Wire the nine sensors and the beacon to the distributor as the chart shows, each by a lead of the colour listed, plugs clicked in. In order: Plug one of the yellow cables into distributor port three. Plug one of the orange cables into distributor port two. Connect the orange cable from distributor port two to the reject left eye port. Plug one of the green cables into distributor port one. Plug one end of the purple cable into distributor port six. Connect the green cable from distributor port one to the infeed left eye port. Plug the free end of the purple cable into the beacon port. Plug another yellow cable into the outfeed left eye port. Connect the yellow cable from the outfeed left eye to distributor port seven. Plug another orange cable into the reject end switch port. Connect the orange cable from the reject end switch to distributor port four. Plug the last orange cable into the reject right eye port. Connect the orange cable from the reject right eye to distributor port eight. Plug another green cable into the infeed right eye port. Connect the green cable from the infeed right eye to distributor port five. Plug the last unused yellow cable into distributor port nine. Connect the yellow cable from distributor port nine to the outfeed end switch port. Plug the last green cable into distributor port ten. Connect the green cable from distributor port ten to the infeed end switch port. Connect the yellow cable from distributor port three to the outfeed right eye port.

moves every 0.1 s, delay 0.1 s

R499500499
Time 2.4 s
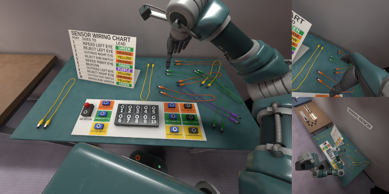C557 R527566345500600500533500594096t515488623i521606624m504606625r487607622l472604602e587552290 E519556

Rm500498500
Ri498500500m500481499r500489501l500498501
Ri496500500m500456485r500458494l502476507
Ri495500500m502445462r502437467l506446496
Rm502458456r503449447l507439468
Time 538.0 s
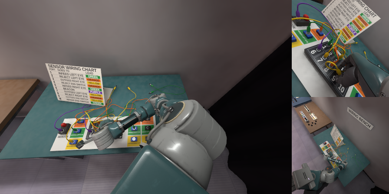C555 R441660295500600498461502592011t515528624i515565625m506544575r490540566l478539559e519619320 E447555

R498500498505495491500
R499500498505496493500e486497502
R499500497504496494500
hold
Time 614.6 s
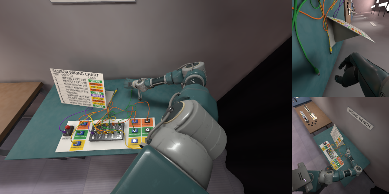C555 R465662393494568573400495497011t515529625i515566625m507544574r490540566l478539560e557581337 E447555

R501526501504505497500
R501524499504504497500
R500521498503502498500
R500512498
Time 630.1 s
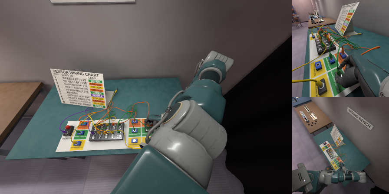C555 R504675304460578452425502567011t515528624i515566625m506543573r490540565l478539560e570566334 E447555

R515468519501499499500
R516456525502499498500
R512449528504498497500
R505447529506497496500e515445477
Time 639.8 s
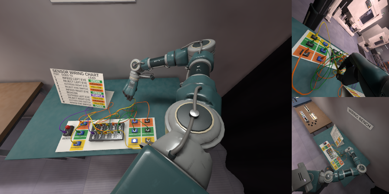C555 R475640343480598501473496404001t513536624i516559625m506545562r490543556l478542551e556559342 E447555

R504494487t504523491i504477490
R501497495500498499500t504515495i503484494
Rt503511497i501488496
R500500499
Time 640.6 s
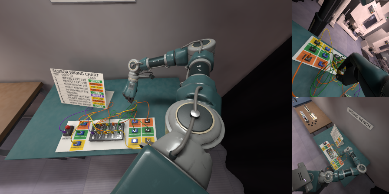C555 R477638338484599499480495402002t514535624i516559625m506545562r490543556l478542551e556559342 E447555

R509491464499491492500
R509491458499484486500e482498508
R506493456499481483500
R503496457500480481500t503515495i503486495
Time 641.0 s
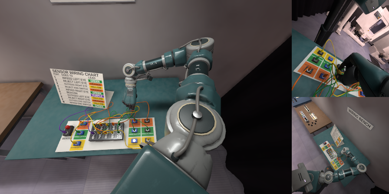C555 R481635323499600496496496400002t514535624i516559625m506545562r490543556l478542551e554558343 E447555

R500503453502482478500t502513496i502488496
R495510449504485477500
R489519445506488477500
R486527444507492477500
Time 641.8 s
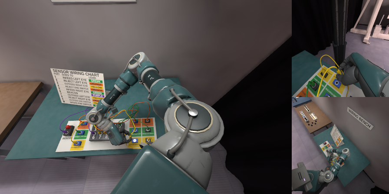C555 R477651282560579517528499404002t513535624i516559625m506545562r490543556l478542551e495574343 E447555

R497531488503499491500t505524491i504477490
R499523495501500495500t505526489i505475488
R500513498501500498500
Rt505523491i503478490
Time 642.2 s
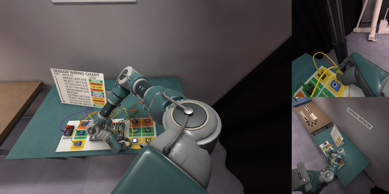C555 R476663278569569521529499404001t513536624i516559625m506545562r490543556l478542551e483585333 E447555

Rt505515495i503486495
Rt504512496i502489496
R500500500
R504501504502498501500
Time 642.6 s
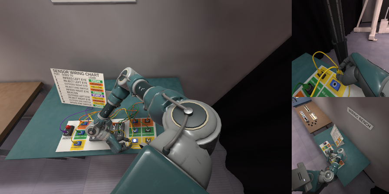C555 R476664278569569521530500405002t513535624i516559625m506545562r490543556l478542551e482586333 E447555

R508502509504496502500
R509503511504496502500
R509504511504496501500
R507507508
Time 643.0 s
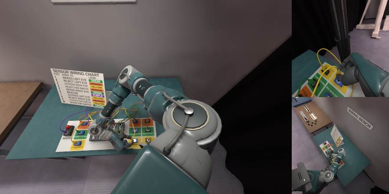C555 R479665283566570528535505406002t513535624i516559625m506545562r490543556l478542551e483584334 E447555

R504510505501499500500
R502511502
R501509499
hold
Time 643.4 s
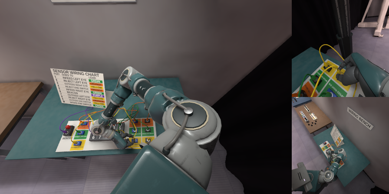C555 R480669285565569530536507407002t513535624i516559625m506545562r490543556l478542551e484585334 E447555

hold
hold
R500501500496505499500
R501502501492509498500
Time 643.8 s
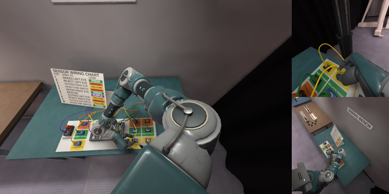C555 R480670285566569529536506407002t513535624i516559625m506545562r490543556l478542551e484586333 E447555

R502503501494506498500
R501504499
R499505498
R499505498
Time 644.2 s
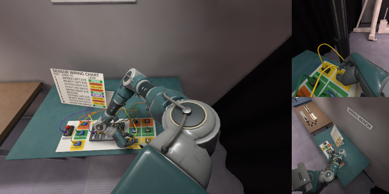C555 R480672285569570519528498404002t513535624i516559625m506545562r490543556l478542551e487588334 E447555

hold
Rt503514496i502487496
R501501499t503516495i502484495
Rt503519493i502482493
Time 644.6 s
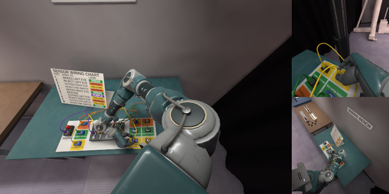C555 R480672285569570519529498404002t514535624i516559625m506545562r490543556l478542551e487589334 E447555

Rt504523491i504478490
R501499499t504525490i505476489
R501497499t504526489i505475489
R500495499t504523491i504478491
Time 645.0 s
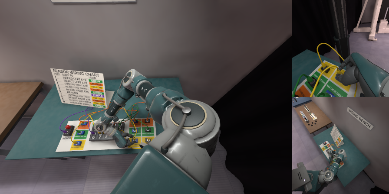C555 R480672285569570520529498404001t513535624i516558625m506545562r490543556l478542551e487589334 E447555

R499495498t503516495i502486495
R499497498t503512497i501489496
hold
R500499499t504513496
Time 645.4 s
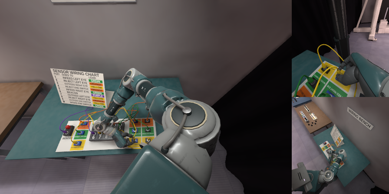C555 R480671285569570520529499404002t513535624i516559625m506545562r490543556l478542551e487588334 E447555

hold
hold
hold
R500500498502499501500
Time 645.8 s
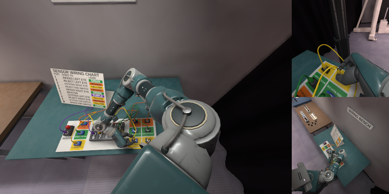C555 R480671285569570520529499404002t514535624i516559625m506545562r490543556l478542551e487588334 E447555

R501501498504497501500
R501501498503497501500
R500502498
R500504498
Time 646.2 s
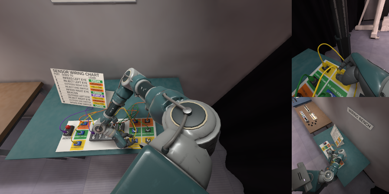C555 R480671285567570524532502405002t514535624i516559625m506545562r490543556l478542551e486588334 E447555

R500505498
R500503499
R500501499
Rt501512496i502488496
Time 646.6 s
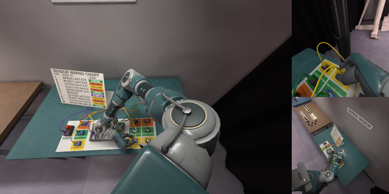C555 R480673285567570524532502405002t514535624i516559625m506545562r490543556l478542551e486589333 E447555

hold
Rt501514495i502486495
Rt502515495i502485495
R500500499
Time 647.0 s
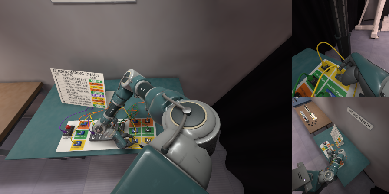C555 R480673285567570524532502405002t514535624i516559625m506545562r490543556l478542551e486589333 E447555

R500502499
R500504499
R500506499t502517494i503483493
R500507499t503520493i504480492
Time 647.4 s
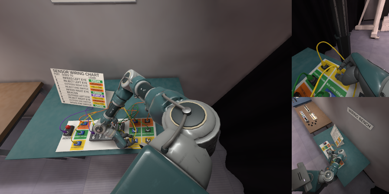C555 R480673285568570524532502405002t514535624i516559625m506545562r490543556l478542551e485589333 E447555

R500507499t503524491i504477490
R501507500t503527488i504475488
R501507500t502530487i503472486
R502507499t503532484i503469483
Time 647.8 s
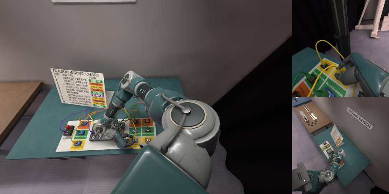C555 R480675286568570524532502405001t515536624i518559625m506545562r490543556l478542551e485590332 E447555

R501506499t503532485
hold
Rt504532485
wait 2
R501503500
R501501500
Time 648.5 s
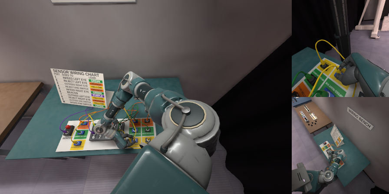C555 R479676286568569524532502405001t516536624i517558625m506545562r490543556l478542551e484591332 E447555

R501500500
R500499499
R500498499
R500498499
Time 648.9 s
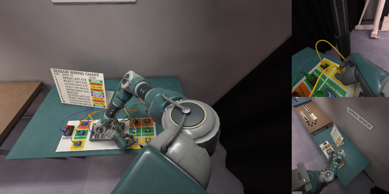C555 R480675285568570524532502405001t514536624i516558625m506545562r490543556l478542551e485590332 E447555

R500498499
hold
hold
R500500498
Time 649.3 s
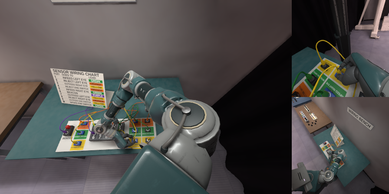C555 R480675285567570524532502405001t513536624i516558625m506545562r490543556l478542551e485590332 E447555

R500502498t505525489i504476489
R500501498t501509497i501492497
R500499498t499500500i499501500
Rt499499500i499501500
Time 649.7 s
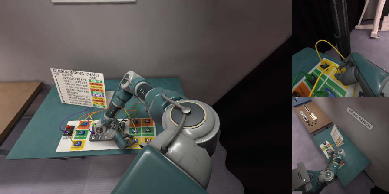C555 R480675285567570524532502405002t514535624i517559625m506545562r490543556l478542551e485590332 E447555

Rt499498500i499501500
R500500499t500498500i500502500
Rt500494500i499505500m500500502r500499501l500499501
Rt501495500i499506500m500497504r500500503
Rt501497500i499503500m500500505r500499505l501498505
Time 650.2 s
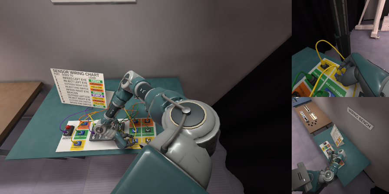C555 R480675285567570524532502405007t513531624i516563625m506545563r490543556l478542551e485590332 E447555

R499498498m500498505r500497505l501499504
R493492495t501500500i500499500m500500507r500498506l501498504
R485483490500500501500m500500505l501499503
R477471485500501503500m500501504r500501503
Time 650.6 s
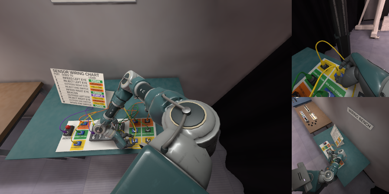C555 R478674285567570524532502405011t514528624i515566626m507543569r490540562l479539556e484589332 E447555

R473461484499501505500m500500502r500500502l500500502
R480451492497502509500m500500502
R492445503496503513500t500498500i500502500l500500501
R502445515494507517500t500496500i500503500l500500501
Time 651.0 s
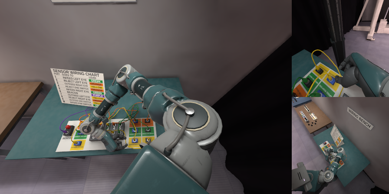C555 R469658280561576522530503405011t515528624i515566626m507543573r490540565l479539559e483580335 E447555

R508450524491511519500t500498500i500502500
R515459536490514519500t501494500i500506500
R521467544490515518500t501498500i500502500
R525470547492514518500t501493500i500507500
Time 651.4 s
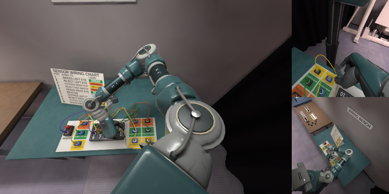C555 R470637290540592504515498401016t515525624i515569626m507543574r490540566l478539559e509565348 E447555

R528473548496513518500t500499500i500501500
R528480548501512519500t500494500i500506500
R527488546504512519500t500499500i500501500
R524496541504511517500t500493500i500507500
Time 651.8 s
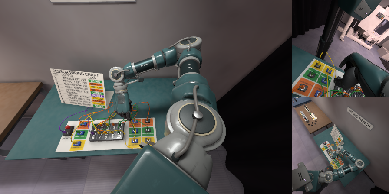C555 R480625310511599493497493400023t515520624i515574626m507543574r490540566l478539559e548558345 E447555

R520502536503510514500t500491500i500509500
R515503528502508511500i500508500
R510502520501506508500
R506501510501503504500
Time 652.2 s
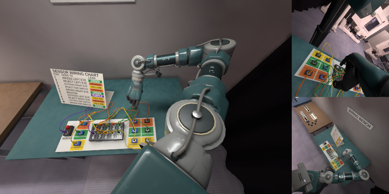C555 R488625327487599497483495402037t515511625i515583626m507543574r490540566l478539559e569555336 E447555

hold
R500500499
hold
hold
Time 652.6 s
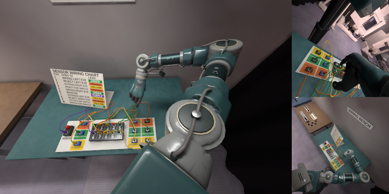C555 R489625330484599498480495402039t515509624i515584626m507543574r490540566l478539559e572555334 E447555

hold
hold
hold
hold
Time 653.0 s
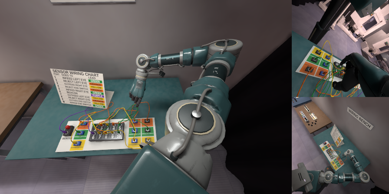C555 R489625330484599498480495402039t515509624i515584626m507543574r490540566l478539559e571555334 E447555

hold
hold
hold
hold
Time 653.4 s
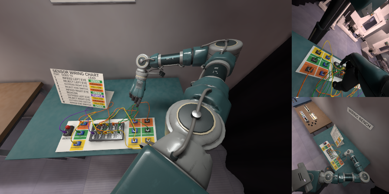C555 R489625330484599498480495402039t515509624i515584626m507543574r490540566l478539559e572555334 E447555

done
